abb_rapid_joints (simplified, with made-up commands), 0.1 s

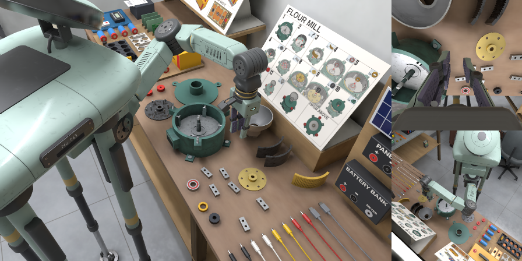R joints -5 109 69 113 64 101 95, 447 -337 931, -1 1 -100, -49 -87 0, 24. Torso joints 552. Base. Camera -224 -598 1651, 59 38 -71, 53 -85 0
MoveAbsJ [-4.6,108.8,69.5,113.1,63.7,100.5,95.2], v10, fine, tool0;
g_MoveTo 23.7;
Set_torso [551.6];
Set_base [0.0,0.0,0.0];

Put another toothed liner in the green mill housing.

MoveAbsJ [4.0,108.5,75.4,102.2,68.6,99.6,99.3], v500, fine, tool0;
